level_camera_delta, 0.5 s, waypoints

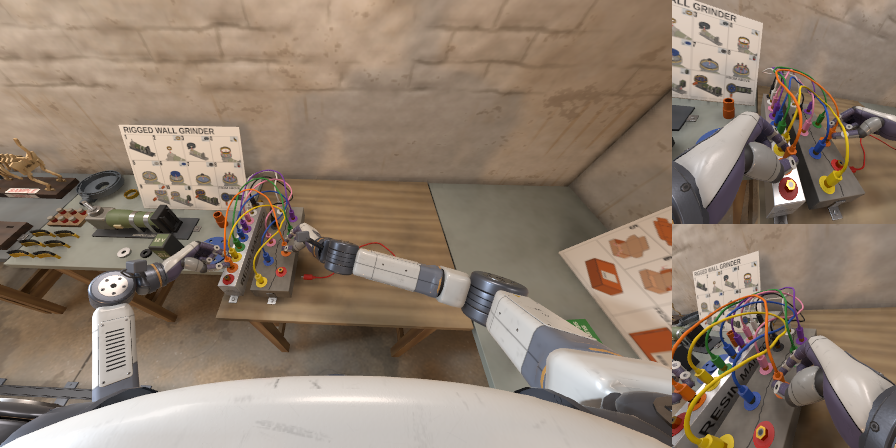R -148 566 369, -76 64 0, -2 -3 100, 1, tips 18 36 124, 16 59 125, 6 45 63, -10 43 56, -22 42 51. L -307 548 303, 79 61 10, 9 5 -99, 1, tips 22 -36 124, 17 -59 125, 7 -45 62, -10 -43 56, -22 -42 51. Base. Head 0 52. Camera 655, 0 78 62, 100 0 0

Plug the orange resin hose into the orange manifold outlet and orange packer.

R499508499499507499499t498526489i505474487m500500500r500500500l500500500 L499504501499514500499t497476489i504527487m500500500r500500500l500500500 B500500500 E499500
